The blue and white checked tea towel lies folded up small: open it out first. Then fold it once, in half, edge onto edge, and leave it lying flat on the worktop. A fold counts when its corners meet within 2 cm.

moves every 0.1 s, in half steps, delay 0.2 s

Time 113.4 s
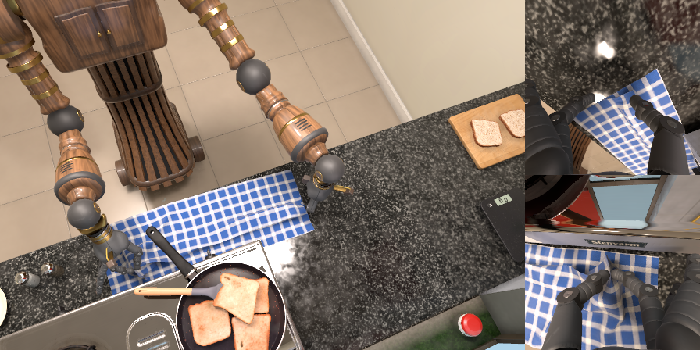C568 R426797296536582456416509447001t500487645i523600631m500505647r477596635e372770399 L561797353500600500469500405050t500535645i523397629m500467646r477397629e510738422

L498498499498516500500t500494500m500505500
L498498500496544499500
L501496504495564497500m500505500
L501494504495570495500t500498499m500501500
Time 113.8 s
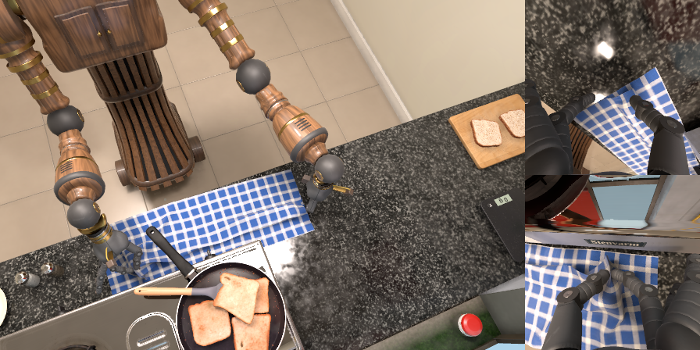C568 R426797296536582456415509448001t500487645i523600631m500505647r477596635e372770399 L560796352500600499459499409047t500533645i523397629m500469647r477397629e510739422

L500494502495570495500t500494499i500502501m500507499r500501501
L500498502495570497500t500497500i500501500m500503500r500500499
L503496503495570497500t500494499i500501501m500508498r500501501
L501494504495570497500t500499500i500498499m500500501r500499499
